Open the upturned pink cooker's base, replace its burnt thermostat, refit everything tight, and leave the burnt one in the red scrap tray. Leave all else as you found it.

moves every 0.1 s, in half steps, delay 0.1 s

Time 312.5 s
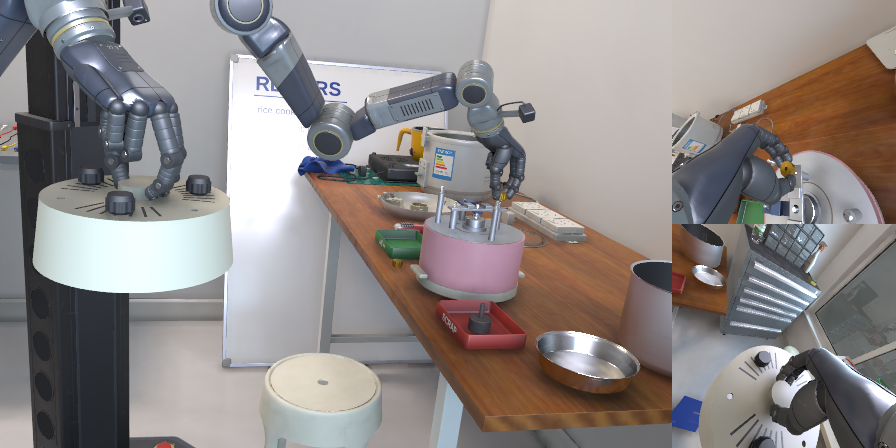C517 R453546406500600500589500454032t515524624i524570625m507572625r490543556l478542551e378553419 L589572553500600500421500438015t515468624i523438625m507437625r490458556l478458551e502551568

L496504501
L498504500
L498504500
L498504500
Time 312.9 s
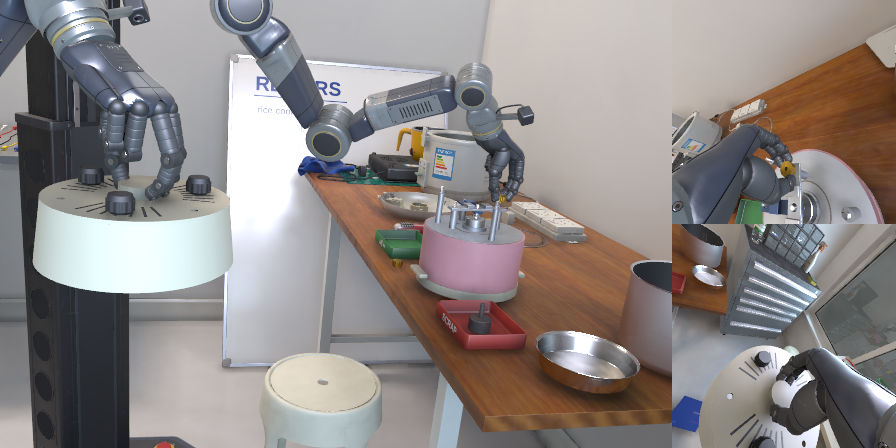C517 R453546406500600500589500454032t515524624i524570625m507572625r490543556l478542551e379553419 L589574553500600500421499438015t515468624i523438625m507437625r490458556l478458551e502552568

hold
hold
hold
L498504500
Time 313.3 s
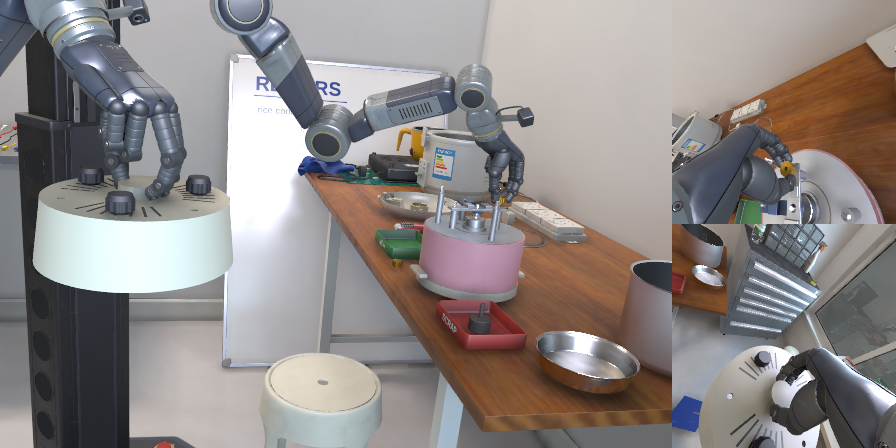C517 R453546406500600500589500454032t515524624i524570625m507572625r490543556l478542551e379553419 L589574553500600500421500438015t515468624i523438625m507437625r490458556l478458551e501552568

L498508500
L496506501
L496504501
L498502500
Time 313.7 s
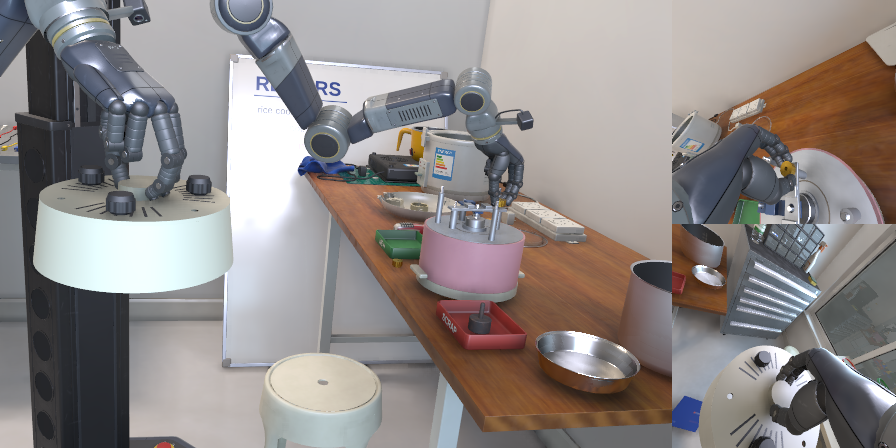C517 R453546406500600500589500454032t515524624i524570625m507572625r490543556l478542551e379553419 L589576553500600500421500438015t515467624i523438625m507437625r490458556l478458551e501553568

Rt505527491i497486496
hold
hold
hold
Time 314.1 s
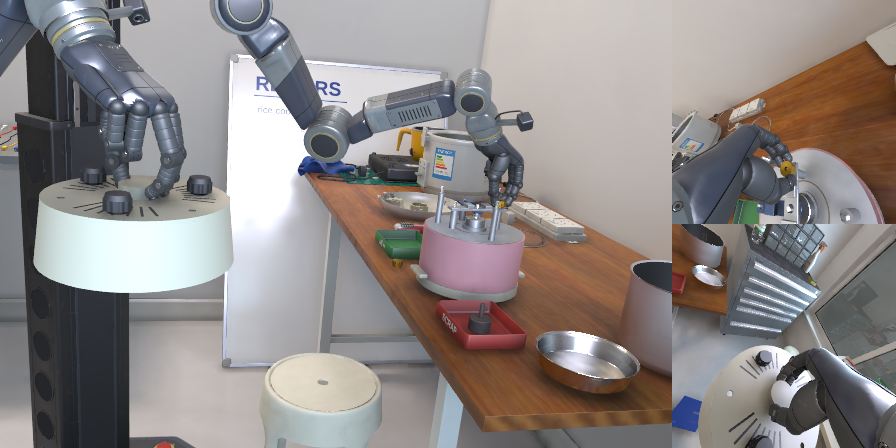C517 R453546406500600500589500454032t517524624i524570625m507571625r490543556l478542551e379553419 L589576553500600500421500438015t515467624i523438625m507437625r490458556l478459551e501553568

L496498501500502500500
Rt502527491m499486495 L498498500500522500500
L498498502500548500500
L496498503500572500500
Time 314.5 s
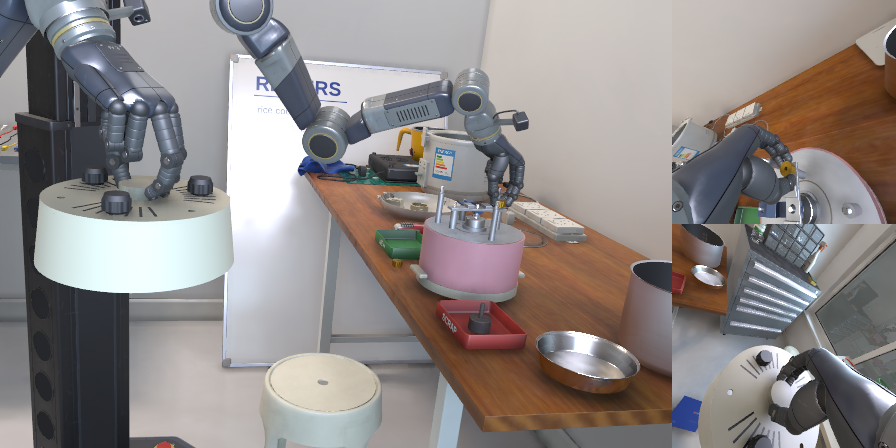C517 R453546406500600500589500454032t517524624i523570625m506571625r490543556l478542551e379553419 L589576553499600500415499448015t515467624i523438625m507437625r490458556l478458551e500553569

L496498503500586500500e472506541
L498498502500592498500
Rt501527491 L498498502500596498500
L498498502498596500500
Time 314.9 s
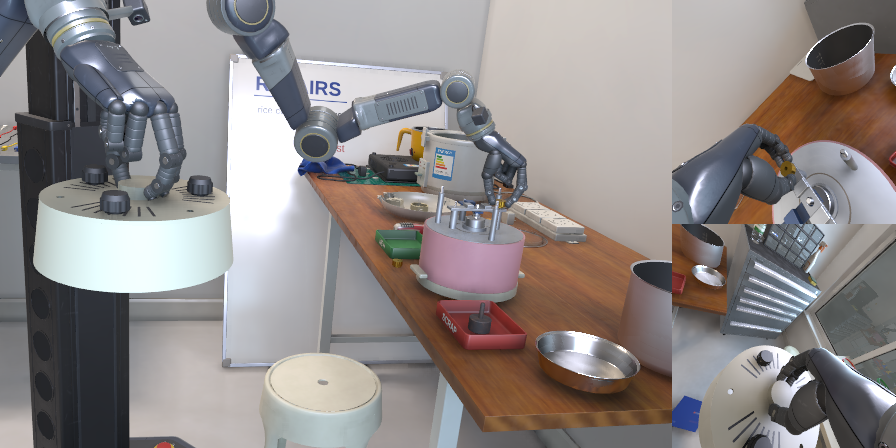C517 R453546406500600500589500454032t517524624i523570625m506571625r490543556l478542551e379553419 L589576553500600501400500510015t515467624i523438625m507437625r490458556l478458551e494554576

L498498502498596500500
L498498502500596500500
L498498502500596500500
Rt501526491 L498498500498596500500t499489496r500499500
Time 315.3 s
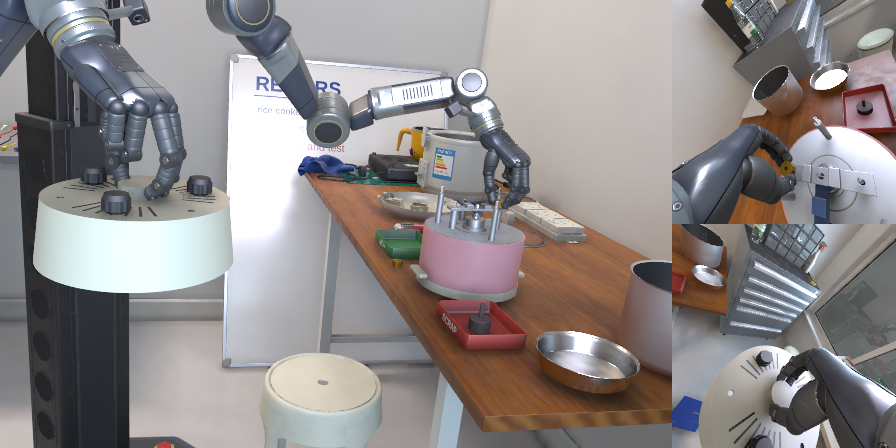C517 R453546406500600500589500454032t516524624i523570625m506571625r490543556l478542551e379553419 L589576554499600501432499573015t516467624i523438625m507437625r490458556l478458551e499547583

L498498500498592500500
L498498500500578498500
L498496500500558498500
L498496500500532500500t498491497i500504499m499506498
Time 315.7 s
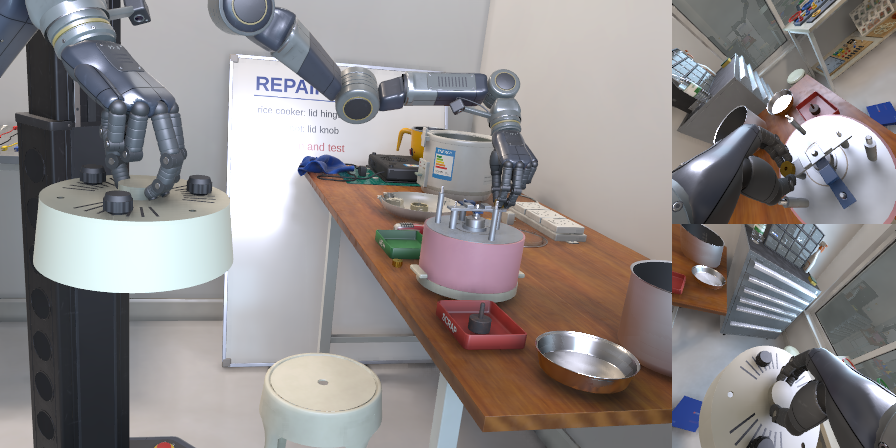C517 R453546406500600500589500454032t515524624i523570625m506571625r490543556l478542551e379553419 L589576554500600500487500599015t515468624i523438625m507437625r490457556l478459551e513533581

Lt498492497i500503499m499505498
Lt499491497m499506498
Lt499489497i500504499
Lt499491497i500503499m500505498
L498496500500496500500t500497499i500501499m500502499
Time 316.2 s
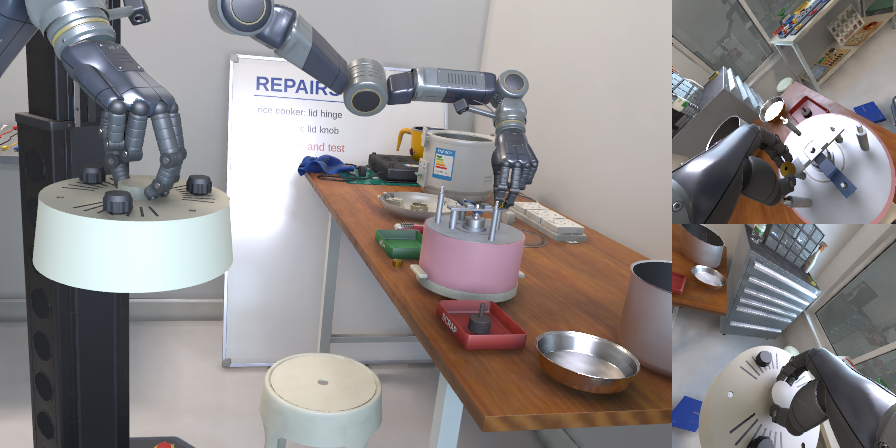C517 R453546406500600500589500454032t515524624i523570625m506571625r490543556l478542551e379553419 L589576554500600500496500600015t515468624i524438625m506437625r490457556l478459551e517529579

Rt501527492 L498496498500490498500t500501500i500499500m500499500
L498494498500476498500t500501500e477524520
L496492499500458500500m500499500
L496492501500434500500
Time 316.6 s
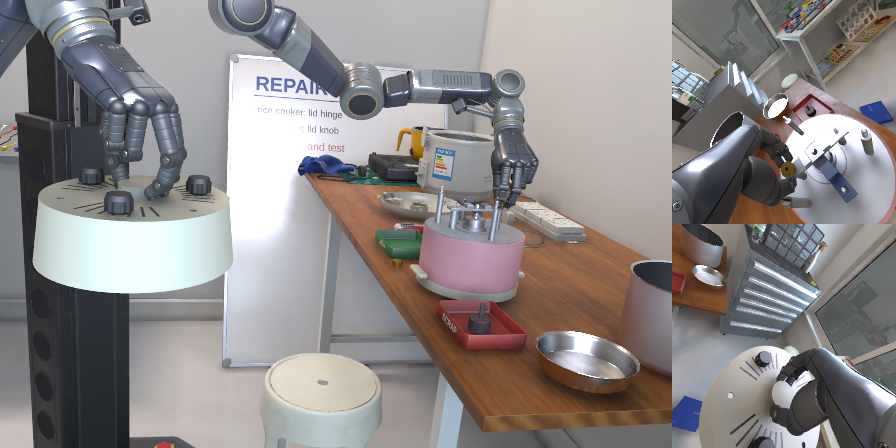C517 R453546406500600500589500454032t514524624i523570625m506571625r490543556l478542551e379553419 L589576553500600500490500600018t515470624i524437624m506437625r490457556l478459551e514532581

L496490501500414500500
L496492499500406500500i499500500
Ri499487497 L498494498500406500500
L498496498500406500500t500501500m500499500r500501502l500501501
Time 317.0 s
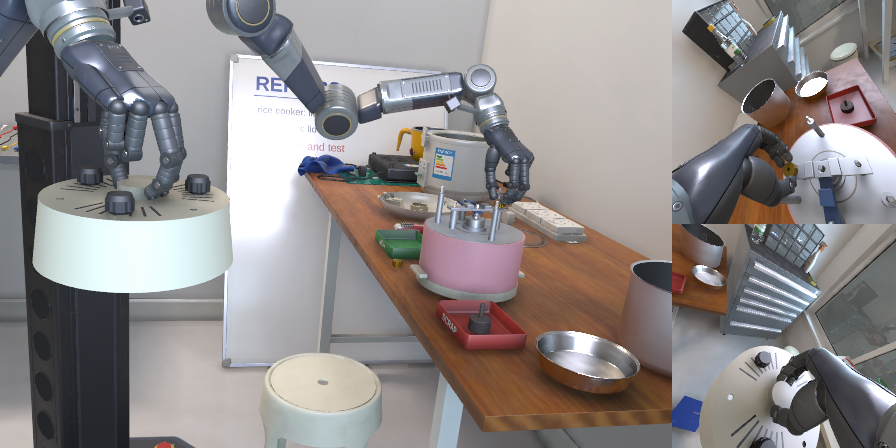C517 R453546406500600500589500454032t514523624i523569625m506571625r490543556l478542551e379553419 L589574554500600500434500575018t515470624i524436625m506436625r490457556l478459551e501545584

L498498498500404500500i500499500r500503503l500502505
L498498498500404500500r500502506l501502505
L500498498500406500500e503512469
L500498500500406500500t500501501r500501503
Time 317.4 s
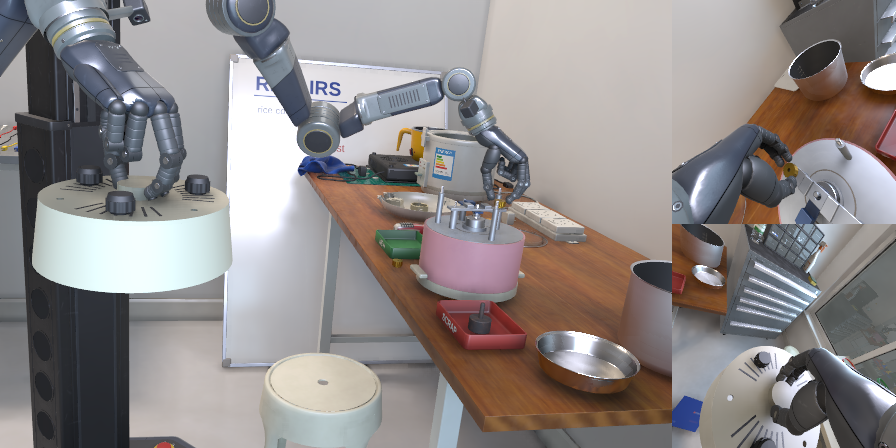C517 R453546406500600500589500454032t513523624i524569625m506571625r490543556l478542551e379553419 L589574553500600500401500514020t515471624i523436625m506435625r490460560l478461555e495553579

L498500500502408500500m501500500r500500502l500500502
L498506500502422500500r500500502
L498512500502440500500i501499501r500500502l500500502
L498510502500466502500r500500502l500500502
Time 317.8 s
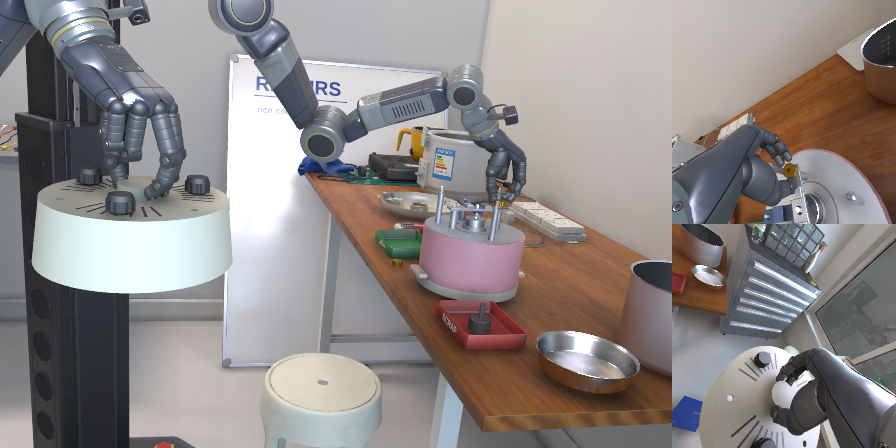C517 R453546406500600500589500454032t513523624i524569625m506571625r490543556l478542551e379553419 L589574553501600500413501451021t515472625i523435625m506435625r490460563l479461557e499553571

Lr500500502
Rt504527491
hold
Lt500495500i500505500m500504500
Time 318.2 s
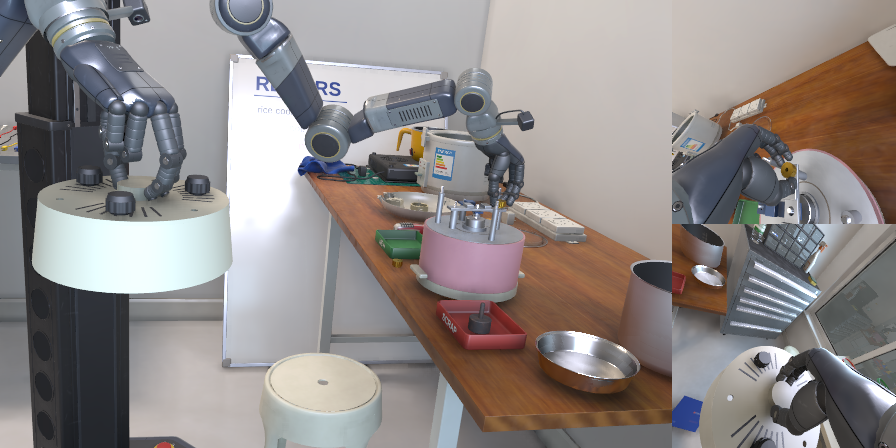C517 R453546406500600500589500454032t514524624i524569625m506571625r490543556l478542551e379553419 L589576553500600500422500438022t515472625i524434626m507435625r490460566l478461559e501552569

Lt500495499i499503499m500502500
L498498500t501491498i499504499m499503499r500500498l501500499
L498498500t501487496i499505498m499504498r500500497l501500497
L498498500500504500500t501486495i499506498m500505497
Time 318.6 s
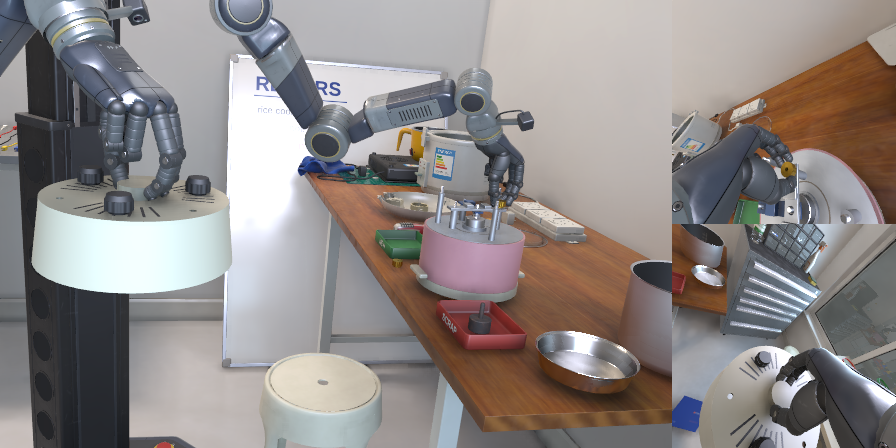C517 R453546406500600500589500454031t514524624i524569625m506571625r490543556l478542551e379553419 L589576553500600500421500438017t515469625i524437625m506437625r490460566l479461559e501552569

L498498500500524500500t501486496i499507498m500507498r500500497l501500497e491502518
L498498502500546500500t501489497i499506499m500506498r500500497
L496498503500570500500t500491498i499505499m500504499r500500497l500500498
L496498501498586500500r500500497l500500498
